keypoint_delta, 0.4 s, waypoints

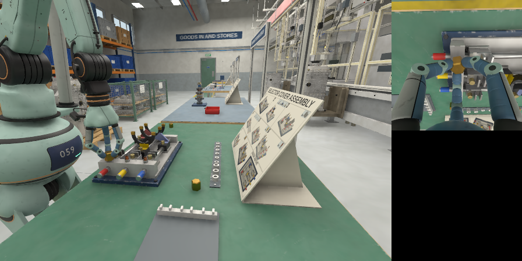R -278 229 526, 1 100 1, 63 -1 78, 19, tips 0 -16 146, 17 8 147, -15 9 146. Base. Camera 1120, 0 29 96, 100 2 0

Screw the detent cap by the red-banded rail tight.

R501499500501501530499501470t500523486i468484478m529483479 B500500500
